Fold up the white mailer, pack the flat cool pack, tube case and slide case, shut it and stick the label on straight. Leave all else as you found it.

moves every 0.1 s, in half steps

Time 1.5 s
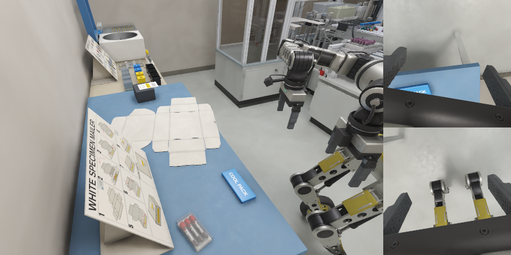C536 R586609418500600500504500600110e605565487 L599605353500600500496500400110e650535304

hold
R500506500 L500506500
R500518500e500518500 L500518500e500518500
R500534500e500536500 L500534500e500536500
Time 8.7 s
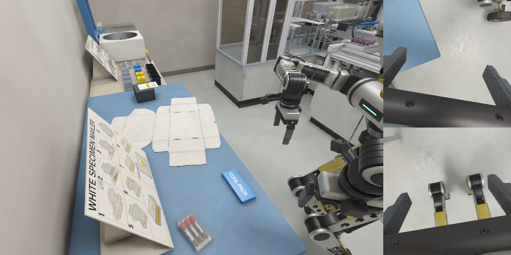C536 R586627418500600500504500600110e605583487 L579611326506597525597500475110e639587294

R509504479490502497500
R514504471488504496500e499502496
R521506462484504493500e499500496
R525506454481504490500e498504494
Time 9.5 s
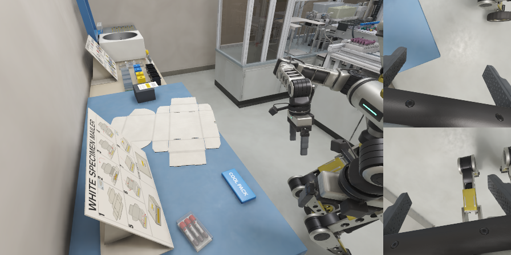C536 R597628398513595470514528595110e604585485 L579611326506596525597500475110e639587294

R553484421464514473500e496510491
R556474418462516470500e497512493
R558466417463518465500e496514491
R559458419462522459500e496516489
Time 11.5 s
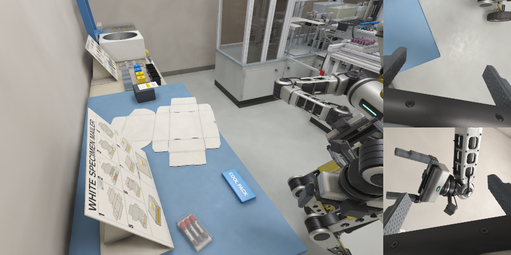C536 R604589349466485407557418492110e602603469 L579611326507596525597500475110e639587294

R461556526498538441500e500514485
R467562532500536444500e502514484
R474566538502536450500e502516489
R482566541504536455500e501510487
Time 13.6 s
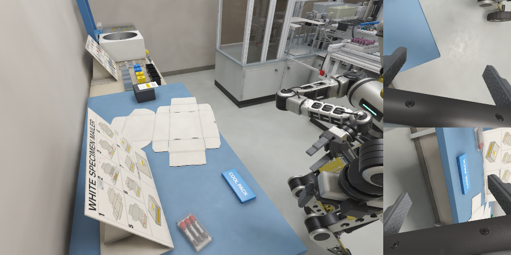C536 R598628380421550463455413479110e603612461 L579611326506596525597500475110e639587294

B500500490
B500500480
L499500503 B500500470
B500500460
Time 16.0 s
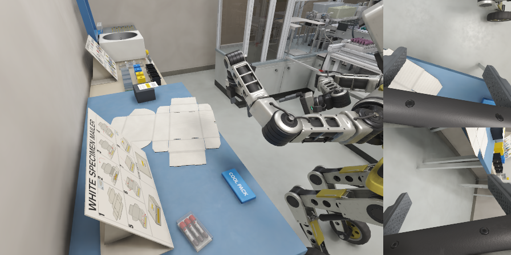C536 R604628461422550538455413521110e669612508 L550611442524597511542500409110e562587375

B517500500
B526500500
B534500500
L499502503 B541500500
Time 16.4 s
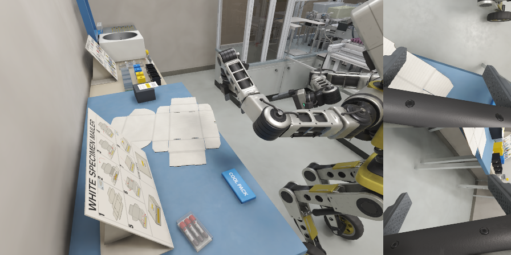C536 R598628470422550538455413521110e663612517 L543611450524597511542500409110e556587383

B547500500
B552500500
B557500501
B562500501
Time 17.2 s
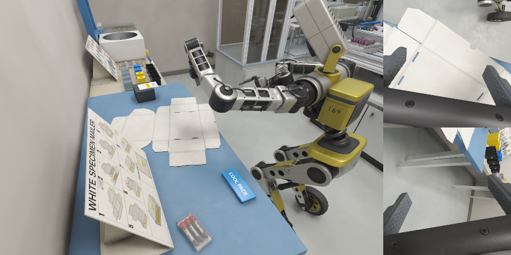C536 R565628512422550537455413521110e631612559 L511611492524596511543500410110e524587425

B568500500
B566500501
B563500501
B560500500
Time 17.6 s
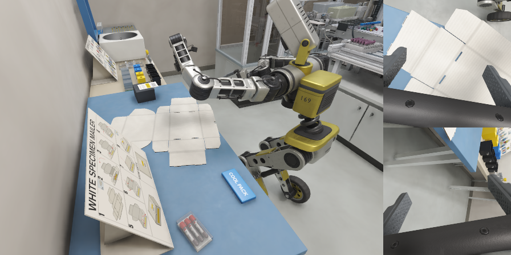C536 R547628536422550537455413521110e612612583 L493611516524596511543500410110e506587449

B556500500
B550500500
B544500500
B538500500
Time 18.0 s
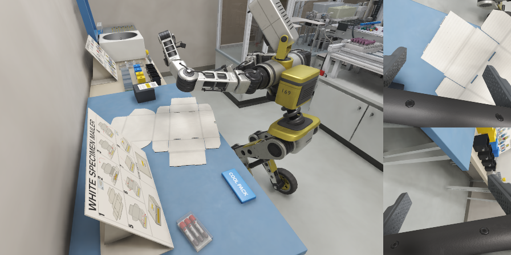C536 R533628554422550537455413521110e599612601 L479611534524596511543500410110e492587467

B530500500
B522500500
B514500500
B507500501
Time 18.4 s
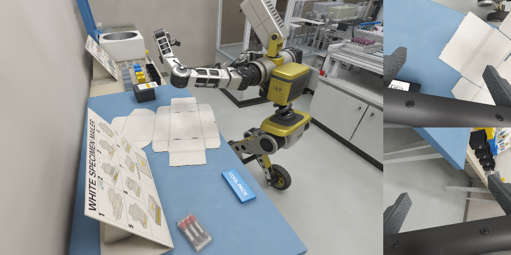C536 R527628562422550537455413521110e592612610 L472611543524596511543500410110e486587476

B501500504
B499500512
B500500522
L499500498 B501500533
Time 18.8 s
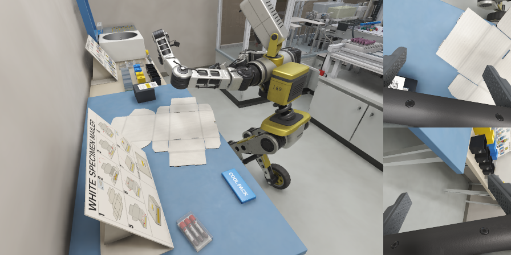C536 R525628559420550534454413520110e589612609 L472611537523597512546500411110e487587471

R499500498 B501500542
R499500498 B500500550
L499500498 B500500557
R499500498 B500500564
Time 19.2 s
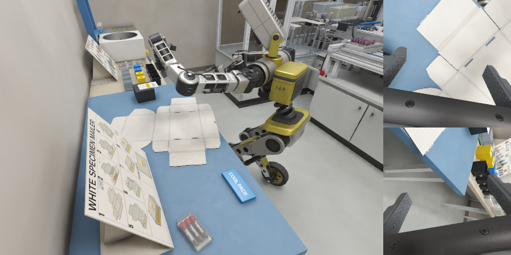C536 R519628546416550522452413512110e574612605 L470611516521597515559500419110e495587453

L499500498500498500500 B500500569
B500500573
B500500576
B500500578
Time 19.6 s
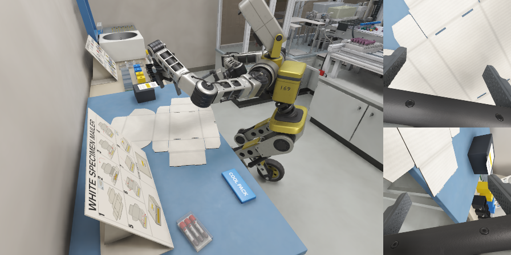C536 R515628525413550503450413501110e555612594 L473611485517596520576500435110e512587429

B500500578
B500500577
B500500574
B500500570
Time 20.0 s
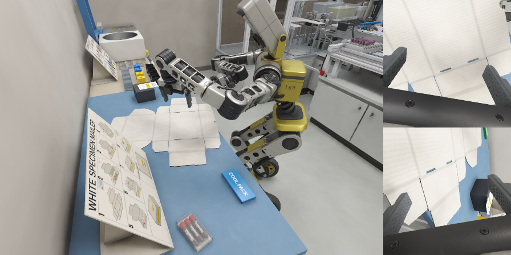C536 R515628502415550482451413489110e538612579 L485611453512596524589500455110e536587408

B500500565
B500500559
B500500552
B500500543
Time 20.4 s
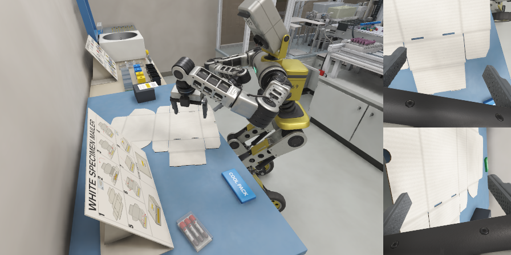C536 R520628485420550466454413481110e528612565 L498611431507596525596500473110e557587397

L499500503 B500500534
R499500503 B500500525
B500500516
L498500501
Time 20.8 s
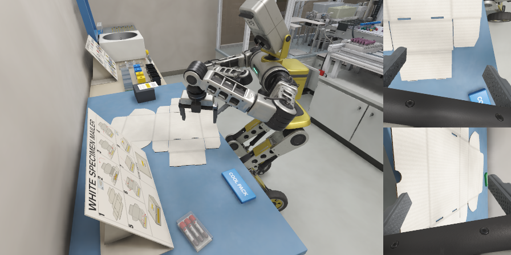C536 R522628478423550460456413477110e524612559 L506611423505596526598500481110e567587393

hold
hold
hold
R500506500 L497502499502498499484
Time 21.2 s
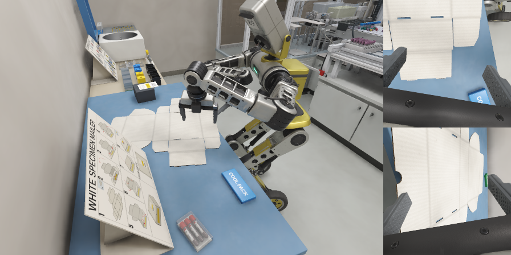C536 R522628478423550460456413477110e524612559 L505611423505596526598500481110e567587393

R500532494 L483508500507488502500
R498564490 L468516500514476503470
R497584493 L461520498519472503500
R497594499 L459522499519472505485
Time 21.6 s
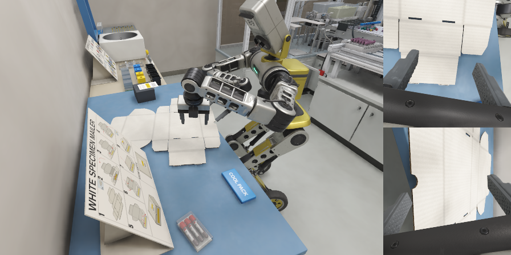C536 R522640477423550460456413477110e525617559 L500614423499594535600503495078e566589393

R498600501 L460522501519470505500
R503594501 L461520498519470503484
R503570501e510526503 L459518499519472503500
R505542502 L459520499519472503484
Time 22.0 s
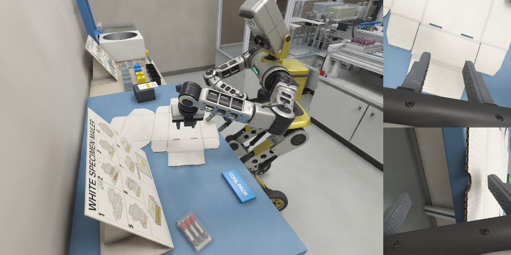C536 R522660477423550460456413477110e528626560 L490618422487587547598505518047e566591393

R522518502 L459520499519472505500
R539508502 L463518498517474504500
R533508502 L478510498510484503500
L493502498503494501500
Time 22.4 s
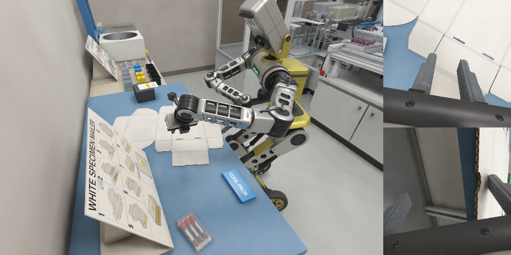C536 R527662477422548460457412478110e529628558 L483622422476581553593504536031e566594392

hold
L500500500
R504504500501500497500 L496502500501498502484
R503490501498500507500 L481508501508488503500
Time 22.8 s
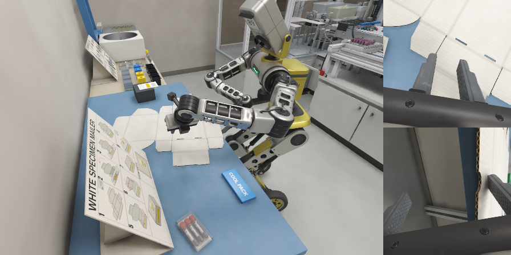C536 R527662477422548460457412478110e529628558 L482622422475581553593504537017e567594392

R499472503492500518500 L464516501516478502483
R495466504487500527500 L456520502519472503500
R495472504486500529500 L458518503517474504500
R494474502485500532500 L475510501511484502500
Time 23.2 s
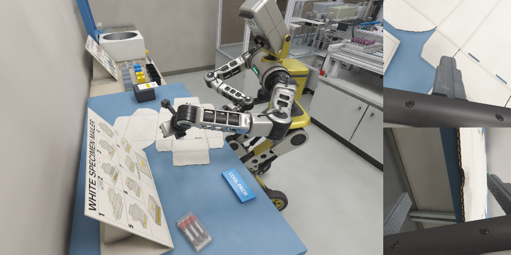C536 R527656478415529456474404486110e529627557 L474626422463573557584501554000e566597393

R494476502483500533500
R495476504484500530500e507516502
R496476506486500529460e510526509
R494486502490500519460e508522510
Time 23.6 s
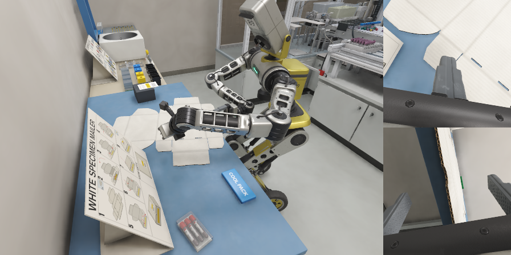C536 R525650479411503454498400498098e530630557 L473626422461572558583500556000e566597393

R495496498496500506460e506516509
R495500498500500500480
hold
hold
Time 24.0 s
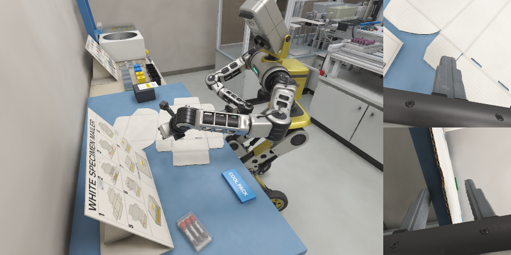C536 R525650478411500454500400500050e530632559 L473626422461572558583500556000e566597393

R500500500500500500460
R500500500500500500460
R500500500500500500480
hold
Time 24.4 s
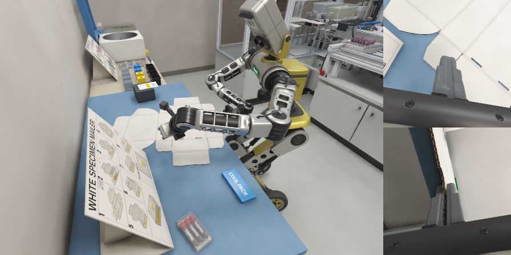C536 R525650478411500454500400500002e530632559 L473626422461572558583500556000e566597393

hold
hold
R500500500501500497500
R500494500500500485500e507516517
R498486501501500470500e508522527
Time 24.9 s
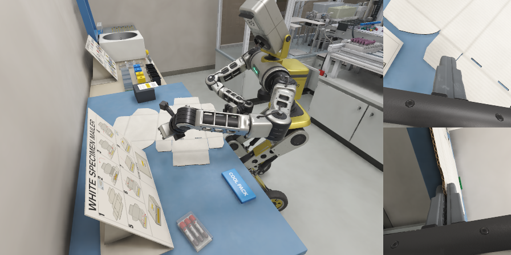C536 R525649478412508454492400499003e531633560 L473626422461572558583500556000e566597393

R496484501502500463500
R494486500502500463500
R491486499502502463500
R489486498502502463500
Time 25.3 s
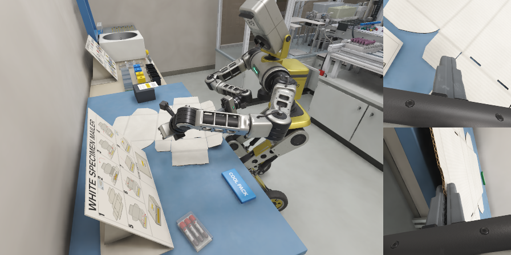C536 R523645478417532455465406498003e531634564 L473626422461572558583500556000e566597393

R487488499502500461500
R487490501502500461500e490482508
R487490501502500461500e489478504
R487488499502500461500
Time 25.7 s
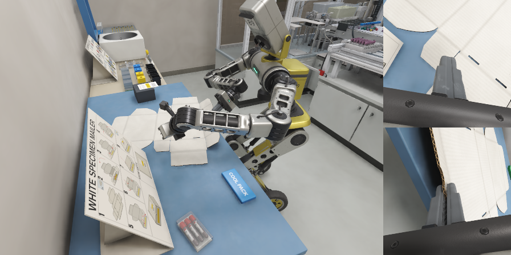C536 R520642478430555455440420496003e529631566 L473626422461572558583500556000e566597393

R489490498502500461500
R489490500502500463500
R490492506502498463500
R492494512504496460500
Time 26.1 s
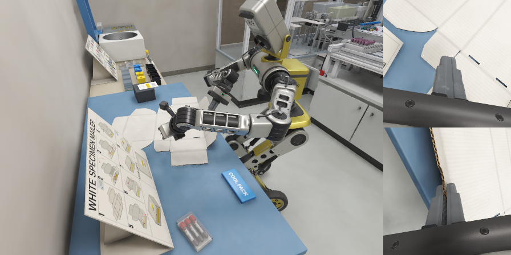C536 R518639479448573455420440494003e529630566 L473626422461572558583500556000e566597393

R493494516504496460500
R493494516504496462500
R494496517504496462500
R496498517505496464500
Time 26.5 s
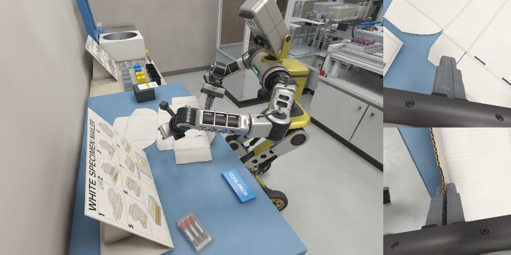C536 R516638482473586456407465490003e528630567 L473626422461572558583500556000e566597393

R498498516505496464500
R498498516506494461500e493484503
R500498517506494461500e486468514
R501500519507496463500e487468511
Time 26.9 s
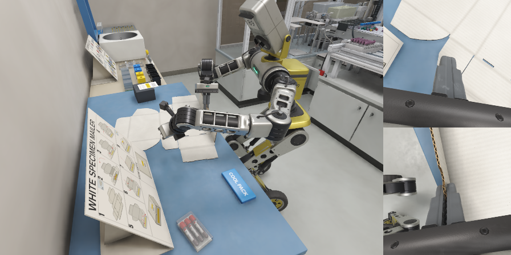C536 R516637486500591458401493484003e527626569 L473626422461572558583500556000e566597393

R500502517507496463500e493480503
R502502516507494463500e492478501
R503504518507494463500e493478503
R501506519510496464500e493476503
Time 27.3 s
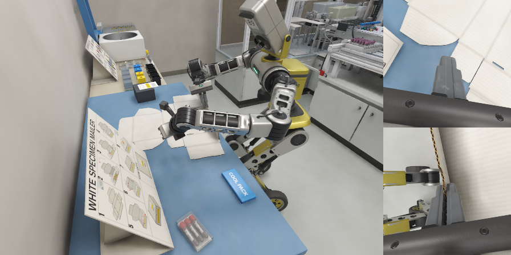C536 R516637490527589464404521480003e525621570 L473626422461572558583500556000e566597393

R500508517510496464500e493476498
R500508517509496462500e494476496
R501510519510494464500e493474494
R500508517507494469500e494474496
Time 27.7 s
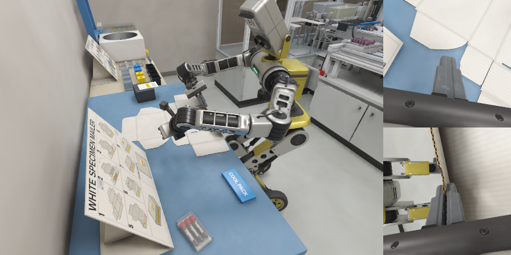C536 R516638494552580471414547479003e523615569 L473626422461572558583500556000e566597393

R507504512502498493500e494476517
R518500508497500519500
R524498508493500531500
R524500506493500533500 L500502500
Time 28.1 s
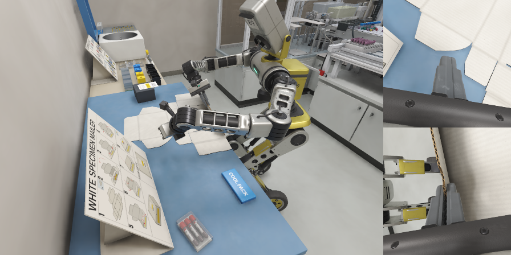C536 R519638496540586468409534477003e523612576 L473626422461572558583500556000e566597393

R524500506493500531500 L496510501501502502500
R521498505494498528500 L493518503
R513500501496498517500 L491522504503502501500
L491522506503502501500
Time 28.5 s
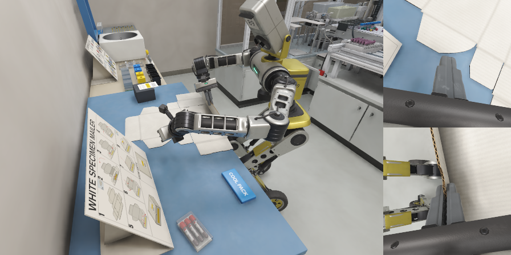C536 R523637496525590464404517476003e523612583 L471630423461571559584500555000e565598393

R502502499 L491522504503504501500
L491520504503504501500
L494514502
hold
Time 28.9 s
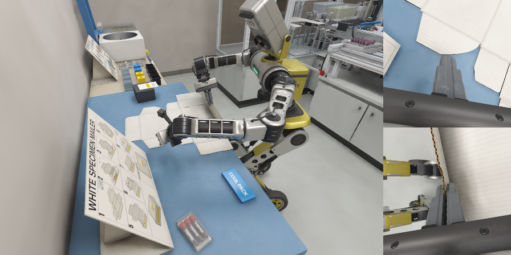C536 R523637496525590464404517476003e523612583 L470634424462570561585500553000e563600394

hold
hold
R495464498501500502500
R490426497500500504500
R488410496500500506500
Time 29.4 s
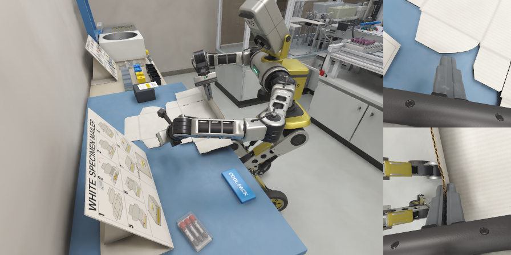C536 R521627496523590464404515476003e523607581 L470634424462570561585500553000e563600394

R488412496498500507500
R490412497497500510500e498440490 Le500498500
R493414498497500514500e500440496
R493412498495500515500e502444489
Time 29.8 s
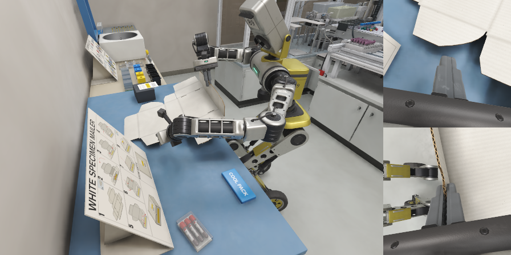C536 R519607496515591462403505476003e522594578 L470634424462570561585500553000e563599394

R495412498496500512500e505442485 L499504503501502502500
R495412498498500511500e508442488 L489526515509510505500
R495418498498500511500 L476546533516518509500
R497452499 L474548553521518511500
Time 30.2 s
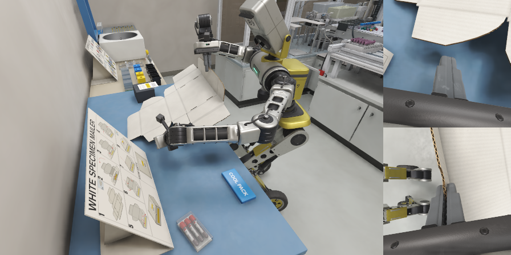C536 R518589495507592460403497476003e523582575 L466641429465562570589500545000e559603396

L477536567526512511500
R500500500498500501500 L478528571527510513500
R500506500 L479524566526510511500
R500538500499500503500 L488514541516506507500e483518517
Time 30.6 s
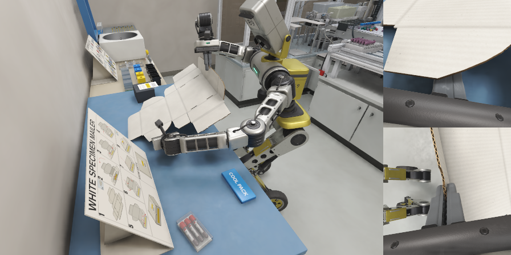C536 R518590495506591460403496476003e524581575 L462647443467545583593499538000e552612402

R503574501498500507500 L496504512
R505586502499500509500
R503588501499500509500
R497588499497502510500 L500498504
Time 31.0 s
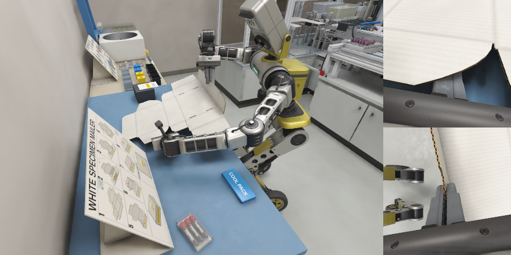C536 R519609495501591458404489475003e522592581 L462647444467544583593500537000e551612403

R503590501497502510500 L496498501500500500500
R505588502499500509500 L495498498
R503588503501500508500e506544521 L494498496
R503588503500500506500e508542520 L495498498500502500500
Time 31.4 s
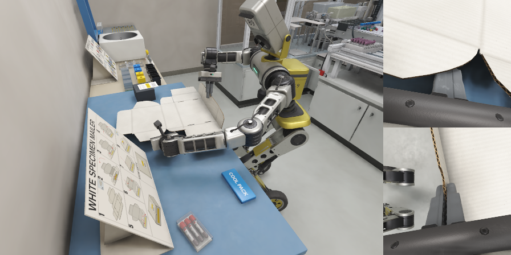C536 R520629496493589456405481476003e523604586 L460646443467544584593500537000e550612404

R505580502500500506540 L495498498
R504548500501498504540
R502516499503498501540
R500502500502500499540 L500500500
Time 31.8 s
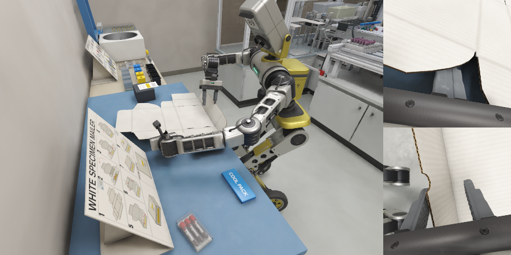C536 R520638496491589456405479476062e524610589 L460646443467544584593500536000e549612405

R500500500500500500540
R500498500500498500533
hold
hold
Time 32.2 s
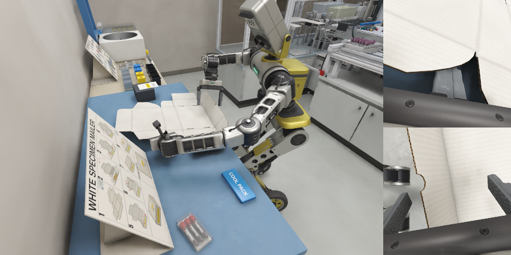C536 R520637496492589456405479475110e524610589 L460646443467544584593500536000e549612405

R497502499502502499500
R491508488514504497500
R485514478528504495500
R481516473534504493500
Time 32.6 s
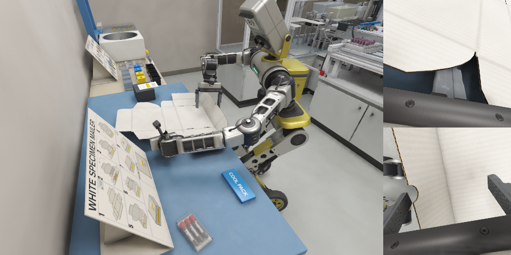C536 R518640492493595469404485475110e523607581 L460646443467544584593500536000e549612405

R482518475532504494500
R488524479526502496500
R495534481518502497500
R498546484
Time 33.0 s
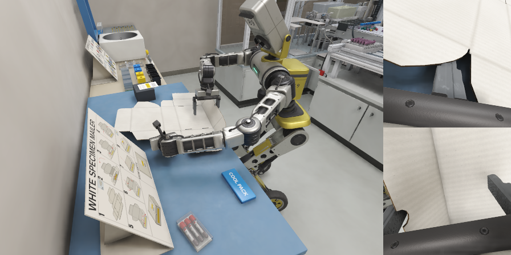C536 R516646487496599487403493475110e522604567 L460646443467544584593500536000e549612405

R501550487 L500494500
R501538491500500500500 L502460499510500505500
R505526496 L507422497521502509500
R506524500 L526410501527506509500
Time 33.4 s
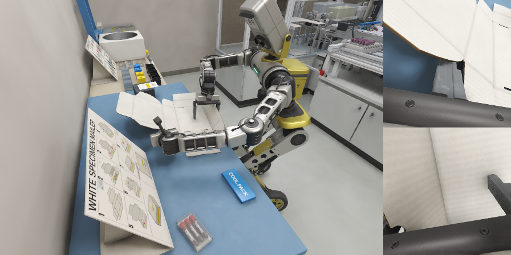C536 R515651486493599486403489476110e522606565 L462636443467534588594500535000e550611404

L546414508530510510500
L564428516528512511500
R506520500 L575444520524514508500
L582462522516514502500
